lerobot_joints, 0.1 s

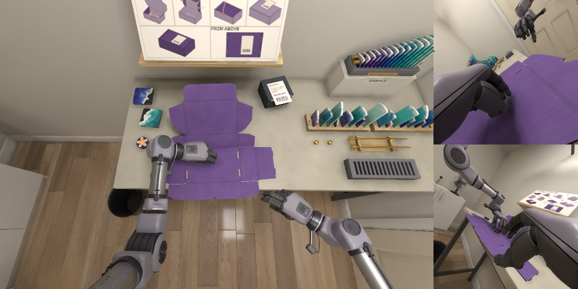R joints -35 37 115 119 -40 -94, 281 -189 916, 33 58 -75, 46 59 66, 46, tips 15 16 125, 23 77 125, 5 77 125, -11 40 66, -27 38 59. L joints 12 -6 81 56 -87 -86, 452 33 866, 3 -42 -91, -5 91 -42, 4, tips 17 -42 121, 22 -61 125, 5 -61 125, -11 -40 66, -27 -38 60. Torso joints 574. Base. Head 0 69. Camera 216 1 1662, 36 0 -93, 0 -100 0
{"right_j1.pos": -34.8, "right_j2.pos": 36.6, "right_j3.pos": 114.5, "right_j4.pos": 119.4, "right_j5.pos": -40.5, "right_j6.pos": -94.5, "right_grip.pos": 48, "right_thumb_x.pos": 15.3, "right_thumb_y.pos": 15.9, "right_thumb_z.pos": 124.7, "right_index_x.pos": 23.2, "right_index_y.pos": 77.0, "right_index_z.pos": 125.1, "right_middle_x.pos": 5.0, "right_middle_y.pos": 77.4, "right_middle_z.pos": 125.5, "right_ring_x.pos": -11.3, "right_ring_y.pos": 40.4, "right_ring_z.pos": 66.4, "right_little_x.pos": -27.0, "right_little_y.pos": 37.6, "right_little_z.pos": 59.5, "left_j1.pos": 12.2, "left_j2.pos": -5.9, "left_j3.pos": 80.6, "left_j4.pos": 56.0, "left_j5.pos": -87.5, "left_j6.pos": -85.8, "left_grip.pos": 4, "left_thumb_x.pos": 16.7, "left_thumb_y.pos": -42.0, "left_thumb_z.pos": 120.8, "left_index_x.pos": 21.7, "left_index_y.pos": -60.9, "left_index_z.pos": 125.2, "left_middle_x.pos": 5.0, "left_middle_y.pos": -60.7, "left_middle_z.pos": 125.1, "left_ring_x.pos": -11.3, "left_ring_y.pos": -39.9, "left_ring_z.pos": 66.1, "left_little_x.pos": -27.0, "left_little_y.pos": -37.6, "left_little_z.pos": 59.5, "t1.pos": 574.5, "forward.pos": 0.0, "left.pos": 0.0, "turn_left.pos": 0.0, "pan.pos": 0.0, "tilt.pos": 68.8}

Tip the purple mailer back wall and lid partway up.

{"right_j1.pos": -38.3, "right_j2.pos": 33.4, "right_j3.pos": 113.0, "right_j4.pos": 125.5, "right_j5.pos": -41.5, "right_j6.pos": -102.6, "right_grip.pos": 49, "right_thumb_x.pos": 15.4, "right_thumb_y.pos": 15.9, "right_thumb_z.pos": 124.7, "right_index_x.pos": 23.1, "right_index_y.pos": 77.1, "right_index_z.pos": 125.1, "right_middle_x.pos": 5.0, "right_middle_y.pos": 77.3, "right_middle_z.pos": 125.5, "right_ring_x.pos": -11.4, "right_ring_y.pos": 40.4, "right_ring_z.pos": 66.5, "right_little_x.pos": -27.1, "right_little_y.pos": 37.4, "right_little_z.pos": 60.1, "left_j1.pos": 10.7, "left_j2.pos": -6.4, "left_j3.pos": 80.9, "left_j4.pos": 55.6, "left_j5.pos": -86.8, "left_j6.pos": -86.6, "left_grip.pos": 17, "left_thumb_x.pos": 14.7, "left_thumb_y.pos": -29.0, "left_thumb_z.pos": 124.8, "left_index_x.pos": 21.6, "left_index_y.pos": -60.9, "left_index_z.pos": 124.8, "left_middle_x.pos": 5.0, "left_middle_y.pos": -60.6, "left_middle_z.pos": 125.0, "left_ring_x.pos": -11.3, "left_ring_y.pos": -39.9, "left_ring_z.pos": 66.4, "left_little_x.pos": -27.0, "left_little_y.pos": -37.6, "left_little_z.pos": 58.8, "t1.pos": 573.7, "forward.pos": 0.0, "left.pos": -0.1, "turn_left.pos": 0.0, "pan.pos": 0.0, "tilt.pos": 68.8}
